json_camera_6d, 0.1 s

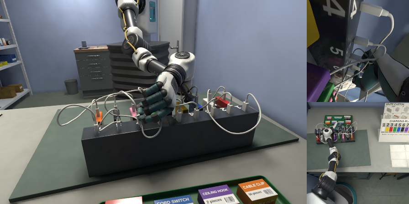R -40 36 424, -85 51 -12, 32 32 -89, 4, tips 18 33 108, 18 59 109, 7 45 62, -10 42 56, -22 41 51. Base. Camera 347, -2 -92 -39
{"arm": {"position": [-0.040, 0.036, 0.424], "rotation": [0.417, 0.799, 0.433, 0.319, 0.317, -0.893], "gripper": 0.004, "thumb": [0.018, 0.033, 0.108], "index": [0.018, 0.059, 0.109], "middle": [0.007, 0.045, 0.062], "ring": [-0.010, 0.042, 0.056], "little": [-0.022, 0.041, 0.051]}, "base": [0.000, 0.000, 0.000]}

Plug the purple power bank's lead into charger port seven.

{"arm": {"position": [-0.038, 0.038, 0.421], "rotation": [0.405, 0.752, 0.520, 0.346, 0.400, -0.849], "gripper": 0.000, "thumb": [0.021, 0.058, 0.090], "index": [0.023, 0.035, 0.092], "middle": [0.007, 0.045, 0.062], "ring": [-0.010, 0.043, 0.056], "little": [-0.022, 0.042, 0.051]}, "base": [0.000, 0.000, 0.000]}
